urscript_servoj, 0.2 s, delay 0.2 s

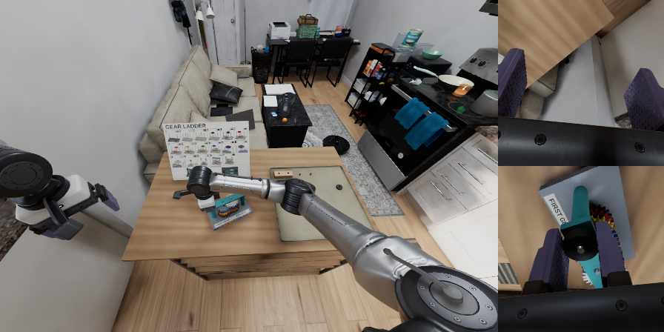R joints 52 23 -56 87 53 -102 163, 560 -128 134, 0 0 -100, 91 -41 0, 29. L joints 96 29 -86 85 95 -97 56, 585 137 375, 0 0 -100, 0 100 0, 94. Torso joints 466. Base. Head -40 50. Camera 219 -49 751, 49 -41 -77, -64 -77 0
servoj([0.9038, 0.3964, -0.9765, 1.5110, 0.9320, -1.7804, 2.8481]) # right
rq_move(177) # right
servoj([1.6820, 0.5048, -1.5039, 1.4796, 1.6576, -1.6997, 0.9844]) # left
rq_move(0) # left
set_torso([0.466])
set_base([0.000, 0.000, 0.0000])
set_head([-0.6971, 0.8724])

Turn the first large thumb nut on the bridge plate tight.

servoj([0.9796, 0.4416, -1.1079, 1.5145, 1.0291, -1.6933, 2.1110]) # right
rq_move(136) # right
set_base([0.000, 0.000, 0.0001])
set_head([-0.6957, 0.8724])
